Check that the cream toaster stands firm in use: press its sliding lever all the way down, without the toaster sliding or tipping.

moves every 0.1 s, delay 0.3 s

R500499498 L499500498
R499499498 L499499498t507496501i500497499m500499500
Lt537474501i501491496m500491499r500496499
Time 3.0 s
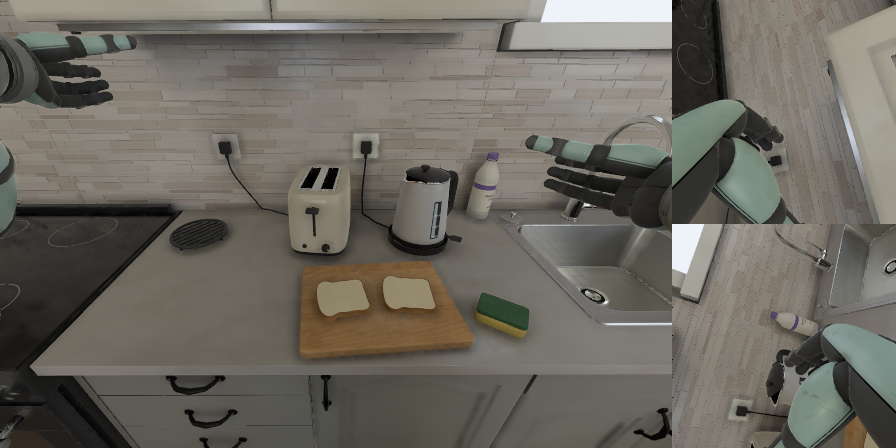C531 R567529335443498582575539553096t515488623i521606624m504606625r487607622e632565247 L422502361543493590583465457096t515512623i521394624m504394625r487393622e385569298

Lt557443487i503475486m500478495r499487495
Lt549419467i505470479m500461483r497472485
Lt509413453i504473478m500465479r496470480
Lt486440464
Lt480469482i501495495m501492492r498491492
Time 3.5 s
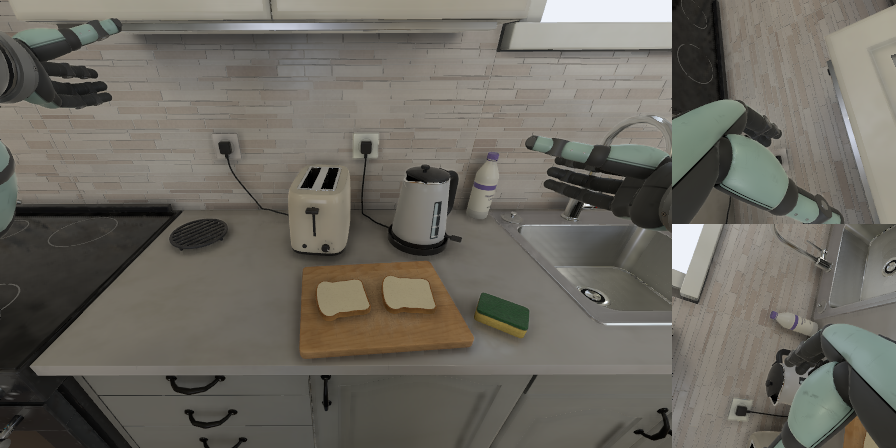C531 R567529335443498582575539553096t515488623i521606624m504606625r487607622e632565247 L422502361543493590583465457094t540498625i522389622m504388625r487391621e385569298

Li499500500m500499499
Lt495506506i493523517m500521515r500511509
Lt493521512i490557525m499575519r502551521
Lt483535511i494578518m501601484r505590499
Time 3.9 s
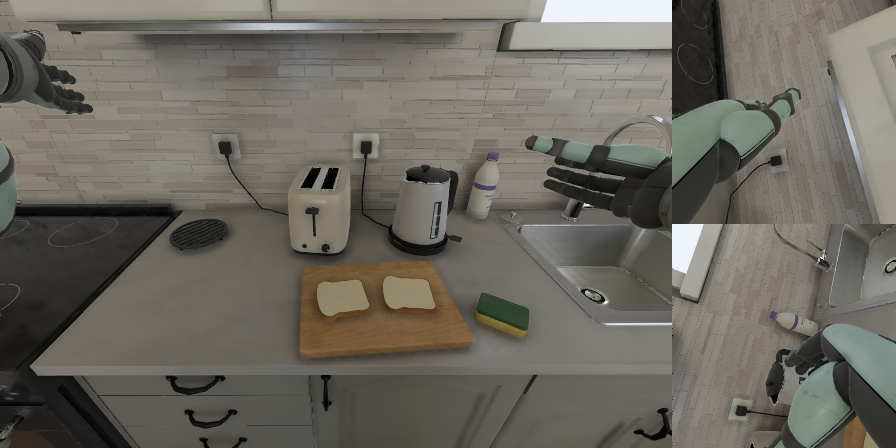C531 R567529335443498582575539553096t515488623i521606624m504606625r487607622e632565247 L422502361543493590583465457031t563401577i526361603m504348603r483358600e385569298

Lt471543500i498560505m503578454r506584459
Lt473535494m502533455r505547447
Lt482522494r502511466
Lt491511498i500503499m500501494
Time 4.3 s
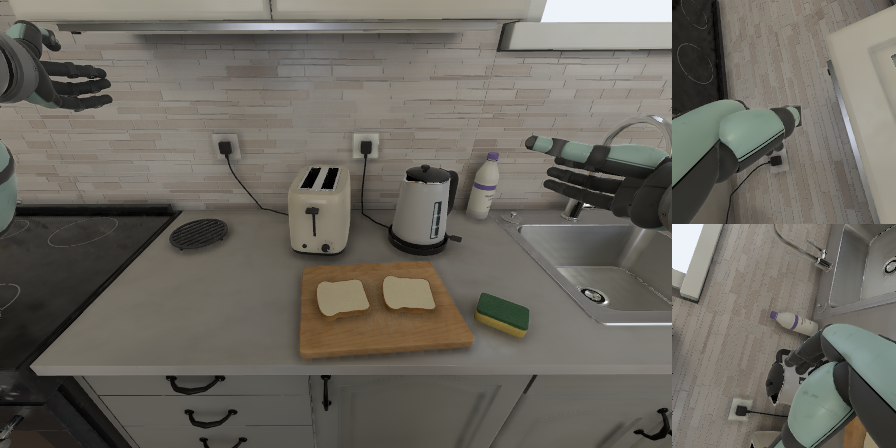C531 R567529335443498582575539553096t515488623i521606624m504606625r487607622e632565247 L422502361543493590583465457000t550418588i516418629m504424620r485413620e385569298

Lt497503498m500500498
L502502500500501502500t497503498i501505499r500500499
L506505502500501505500
L512511506500503510500
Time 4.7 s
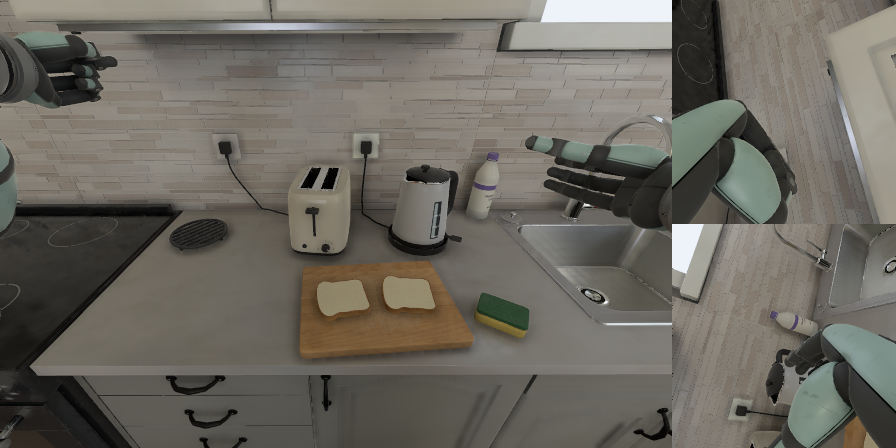C531 R567529335443498582575539553096t515488623i521606624m504606625r487607622e632565247 L422502361543493590583465457000t525452583i516447626m506457576r490460568e385569298

L519517510500504515500i500501500
L522520512499505517500
L523521512499505518500
L523520513499505518500
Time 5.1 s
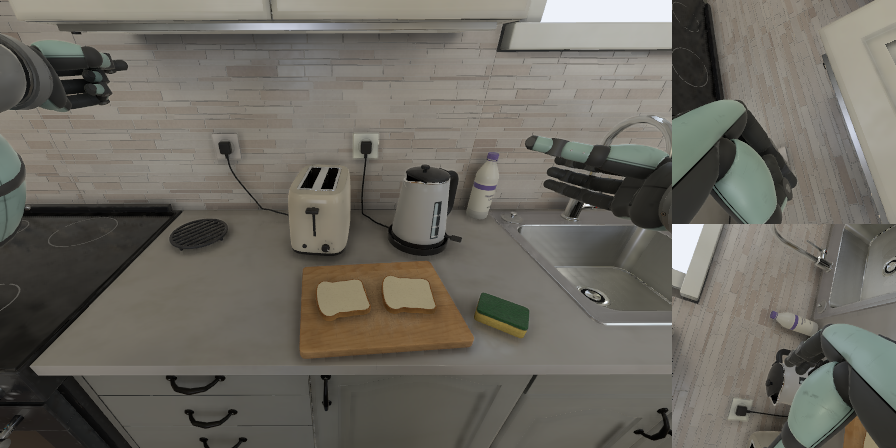C531 R567529335443498582575539553096t515488623i521606624m504606625r487607622e632565247 L424504362545496589585470456000t521456581i517452625m506457574r490460566e385570297

L524521513499506518500e505502504
L524521513500506518500e505502504
L523521513500505518500
L522520513499505517500
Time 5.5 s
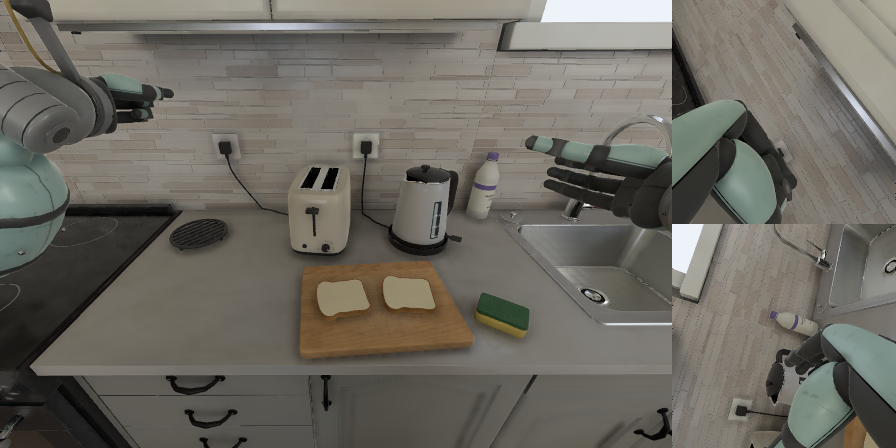C531 R567529335443498582575539553096t515488623i521606624m504606625r487607622e632565247 L434514368550510586586492450000t521456581i517453624m506457574r490460566e384572295

L523521513499506517500
L523521513499506518500
L522521513500505518500
L523521513500505518500
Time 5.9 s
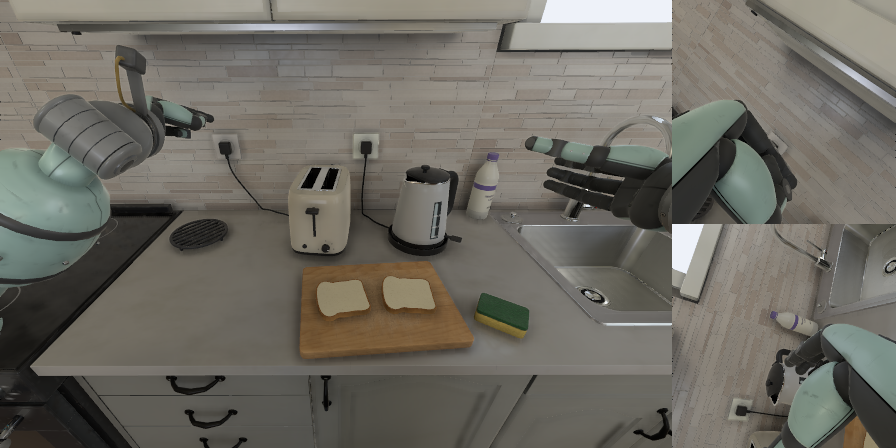C531 R567529335443498582575539553096t515488623i521606624m504606625r487607622e632565247 L446525376552528581580517443000t521456581i517453624m506457574r490460566e385572296

L523521513499505518500
L523521514499505518500
L522522514499506518500
L522523514499506517500e519503514
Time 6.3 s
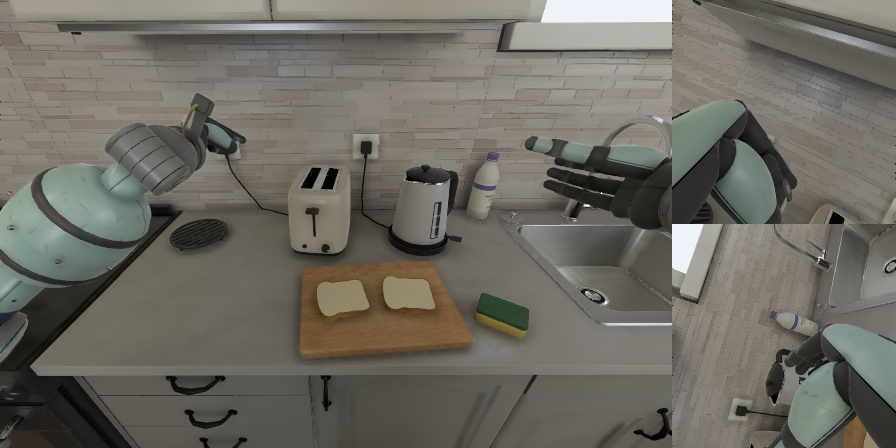C531 R567529335443498582575539553096t515488623i521606624m504606625r487607622e632565247 L455534382549541577570535437000t521456581i517453624m506457574r490460566e389573299

L522522514500505517500e519503514
L522523514500505518500
L521524514499505518500
L521524514499506518500
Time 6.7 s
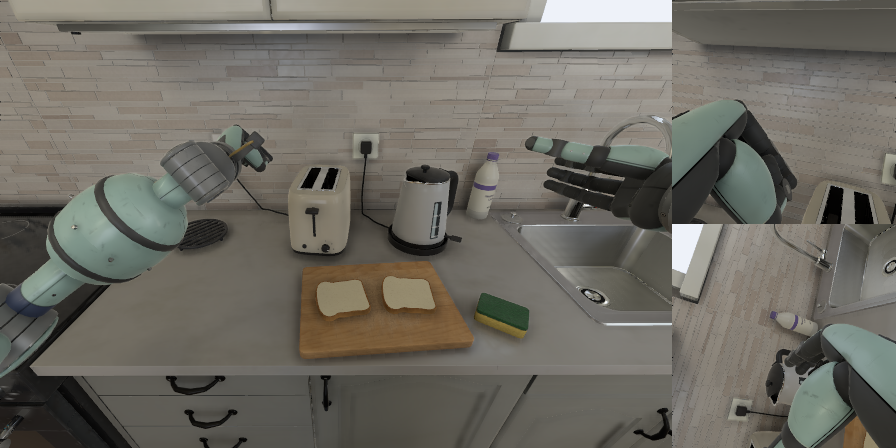C531 R567529335443498582575539553096t515488623i521606624m504606625r487607622e632565247 L466546390540557572550552431000t521456581i517453624m506457574r490460566e394574304

L521524515500506518500
L519523514500505517500
L518522513499504516500
L514518511499504513500
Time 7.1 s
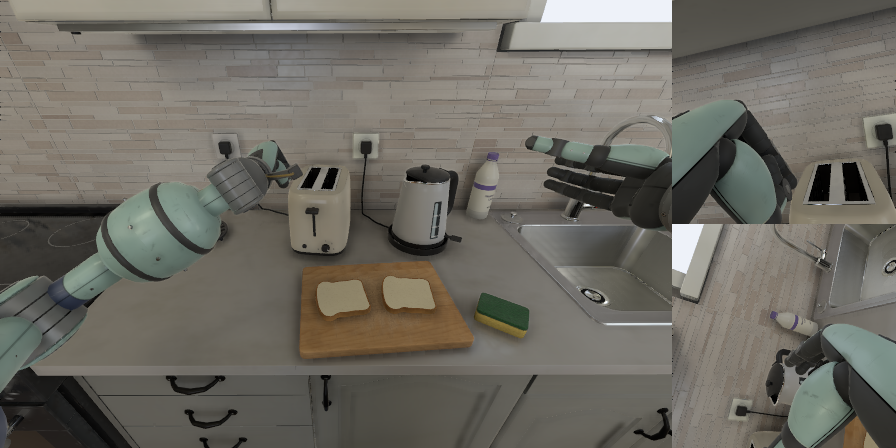C531 R567529335443498582575539553096t515488623i521606624m504606625r487607622e632565247 L474556396530566569531561427000t521456581i517453624m506457574r490460566e400575308

L510513507500503509500
L504507503500502505500
L501502500500501502500
hold
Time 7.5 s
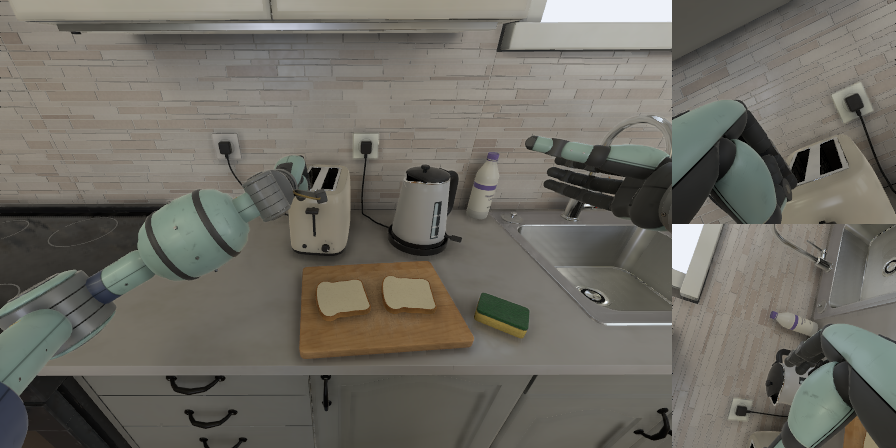C531 R567529335443498582575539553096t515488623i521606624m504606625r487607622e632565247 L483567403515574566507566425000t521456581i517453624m506457574r490460566e407575312

hold
hold
hold
L499498498
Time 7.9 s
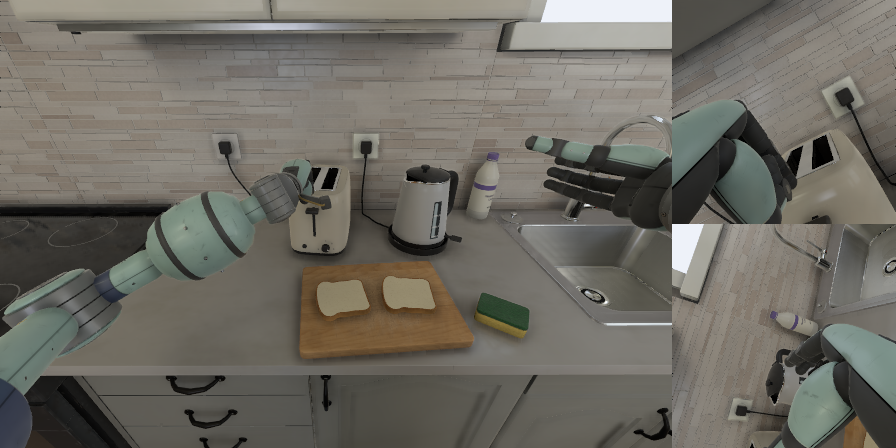C531 R567529335443498582575539553096t515488623i521606624m504606625r487607622e632565247 L484569405513574566503566425000t521456581i517453624m506457574r490460566e409575313

L498498497e506498504
Le506498504
L499498498
hold
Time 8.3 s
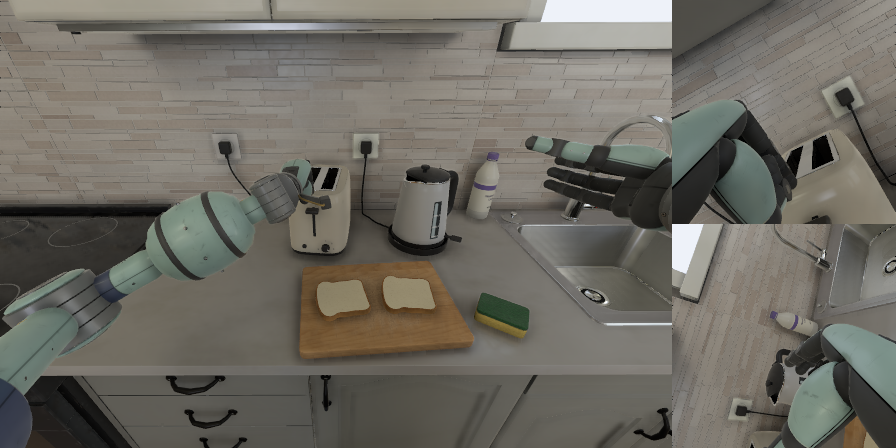C531 R567529335443498582575539553096t515488623i521606624m504606625r487607622e632565247 L484569404513574566503566425000t521456581i517453624m506457574r490460566e408575313

hold
L500502499
L501506500
L501511501
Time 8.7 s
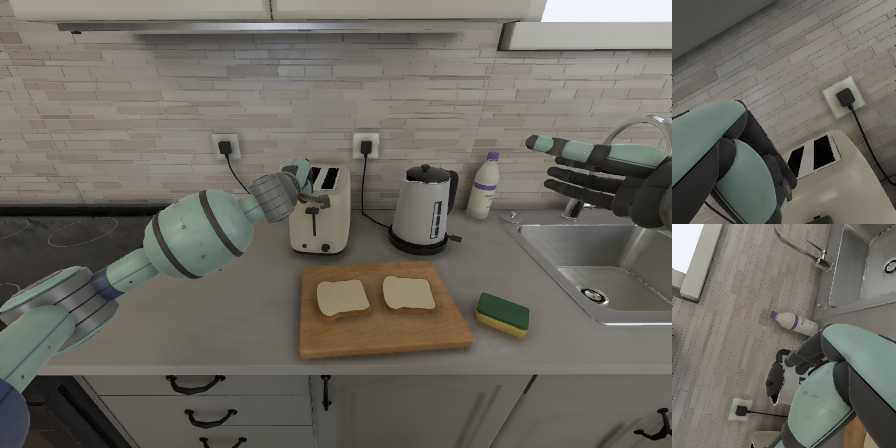C531 R567529335443498582575539553096t515488623i521606624m504606625r487607622e632565247 L484569404513574566503566425000t521456581i517453624m506457574r490460566e408574313

L500515501
L500517501
L500516500
L500516499
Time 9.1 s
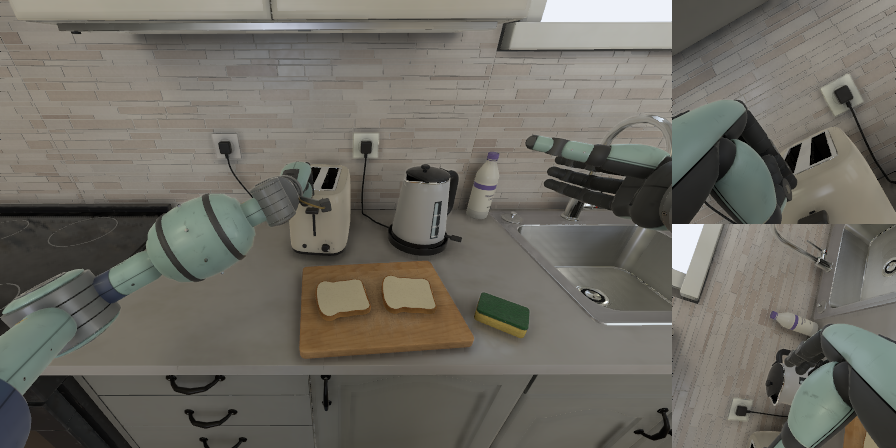C531 R567529335443498582575539553096t515488623i521606624m504606625r487607622e632565247 L484572405513574566503566425000t521456581i517453624m506457574r490460566e408576313

L500517498
L499517498e507507500
L499520498e507507500
L499522499e508509500
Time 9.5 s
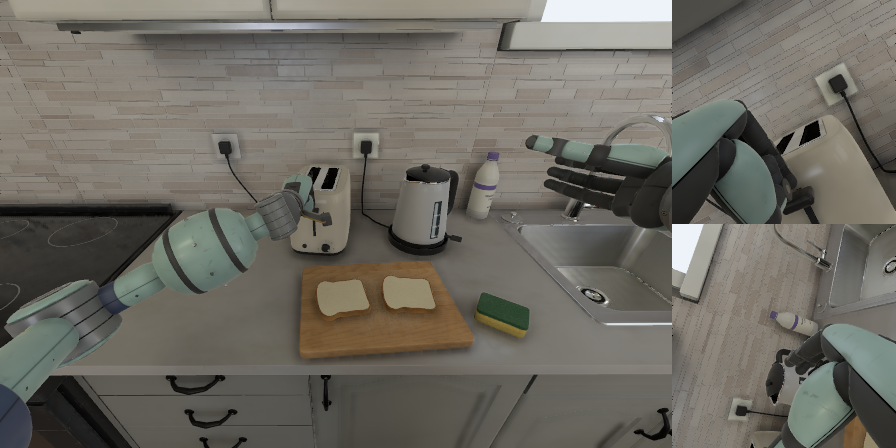C531 R567529335443498582575539553096t515488623i521606624m504606625r487607622e632565247 L485580406513574566503566425000t521456581i517453624m506457574r490460566e408579311

L499524499e509511499
L499525499e510511499
L499525499
L499524499
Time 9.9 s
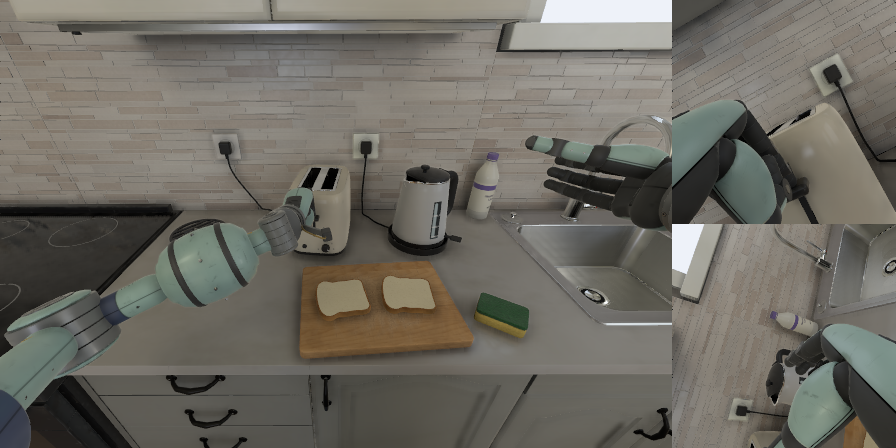C531 R567529335443498582575539553096t515488623i521606624m504606625r487607622e632565247 L485587406513574566503566425000t521456581i517452625m506457574r490460566e408582310

L499522500
L499519500
L499512499
L499508498
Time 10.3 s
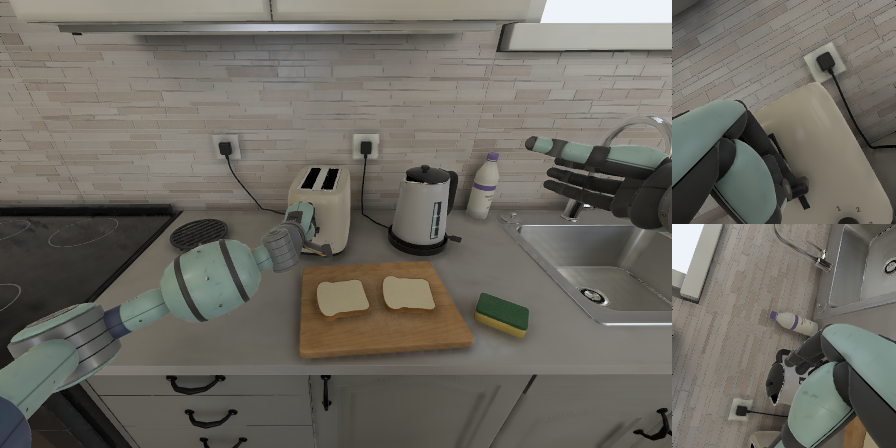C531 R567529335443498582575539553096t515488623i521606624m504606625r487607622e632565247 L485596406513574566503566425000t521456581i517451625m506457574r490460566e408587308

hold
Li500503499
Li500504499
L499505500
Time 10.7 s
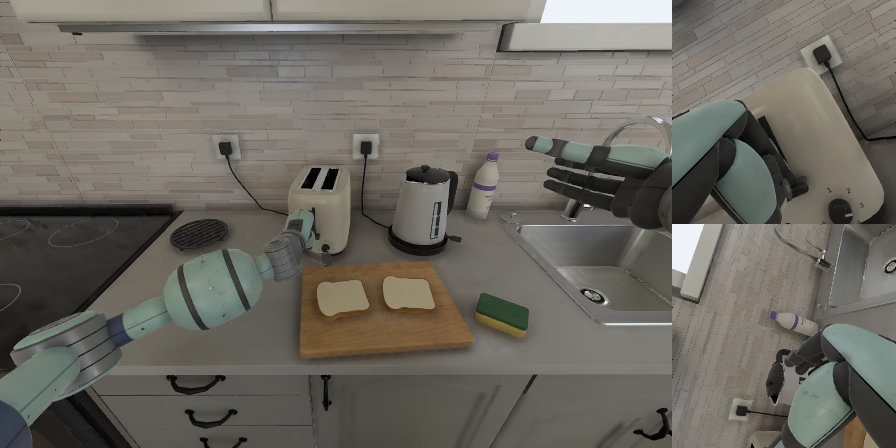C531 R567529335443498582575539553096t515488623i521606624m504606625r487607622e632565247 L485601406514574566503567426000t521456581i517450625m506457574r490460566e409589307

L499497499i501504498
L498486497i501505498
L496470488e499487507
L495457477i500501500e493483506
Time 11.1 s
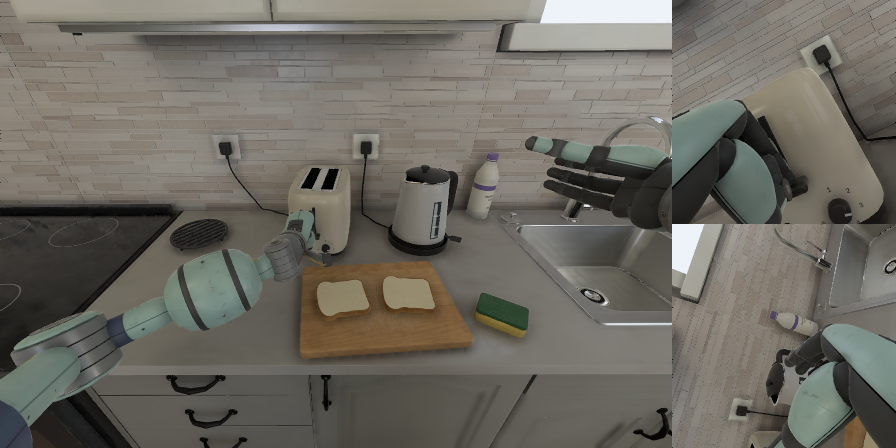C531 R567529335443498582575539553096t515488623i521606624m504606625r487607622e632565247 L485601406514574566503567426000t521456581i517450625m506457574r490460566e409589307

L493457467i500498501e490485503
L491463460e488488499
L490469457e488489497
L490475457
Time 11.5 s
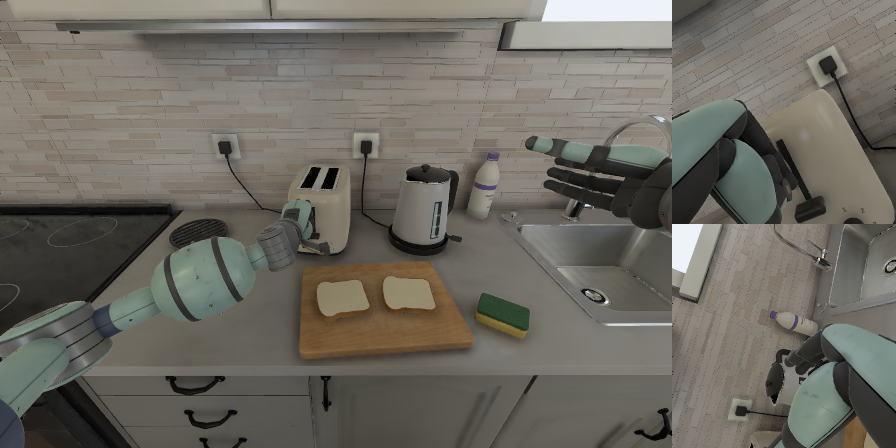C531 R567529335443498582575539553096t515488623i521606624m504606625r487607622e632565246 L483590400513574566503566425000t521456581i518454624m506457574r490460566e405584307

L492482465
L495489475
L497494487
L499498495
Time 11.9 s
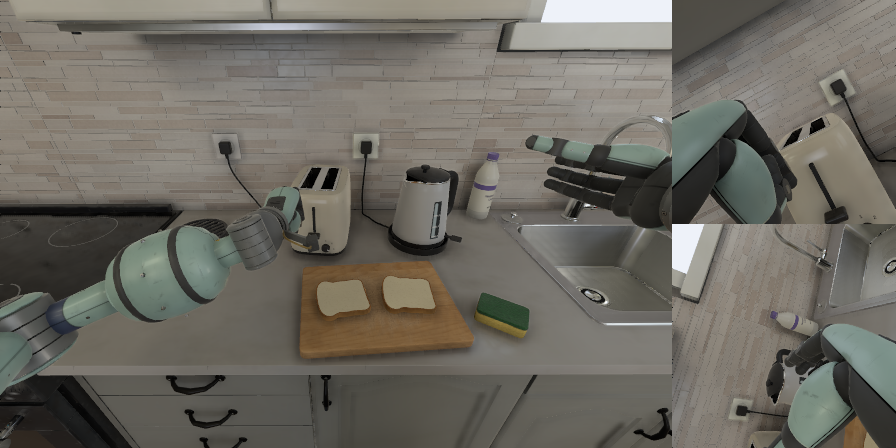C531 R567529335443498582575539553096t515488623i521606624m504606625r487607622e632565247 L480576383513574566503566425000t521456581i518452624m506457574r490460566e397578304

hold
hold
hold
Lt500500507i499491502m500500504r500500501
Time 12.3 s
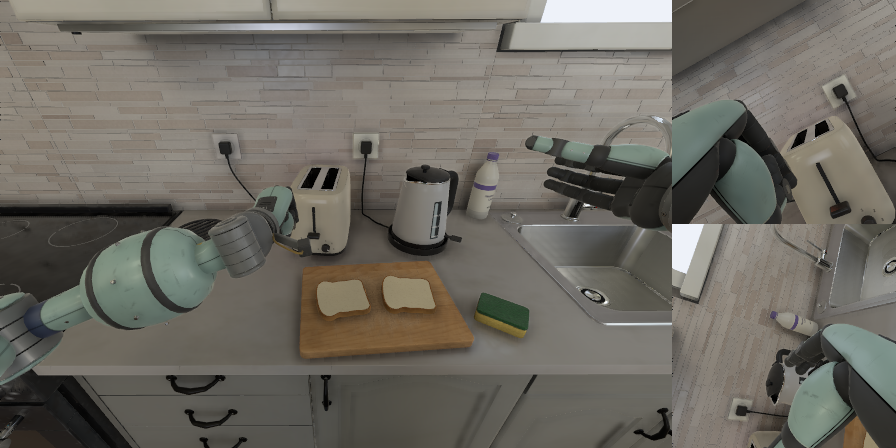C531 R567529335443498582575539553096t515488623i521606624m504606625r487607622e632565247 L478573376513574566503566425000t521456581i518452624m506457574r490460566e394577303

Lt498508529i499474505m499496521r500502513
Lt496532542i501454502m498473543r499490539
Lt495550533i503456498m498448544r497453553
Lt497544515i502474497m499449527r498436539
